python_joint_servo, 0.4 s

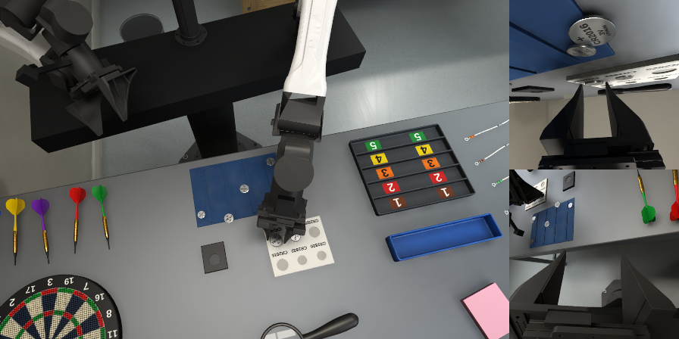R joints 50 -70 162 43 111 -116, 256 -219 113, 70 28 -66, -16 -83 -53, 75. L joints 28 37 94 -2 89 0, 556 32 19, 67 -39 -63, 49 87 -1, 31. Camera 665 -49 631, -39 13 -91, 32 95 0
right.servo_j([0.868, -1.226, 2.821, 0.753, 1.933, -2.029])
right.gripper.move(0.075)
left.servo_j([0.488, 0.638, 1.643, -0.027, 1.546, -0.005])
left.gripper.move(0.031)

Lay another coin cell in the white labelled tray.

left.servo_j([0.546, 0.634, 1.465, 0.260, 1.548, -0.024])
left.gripper.move(0.024)
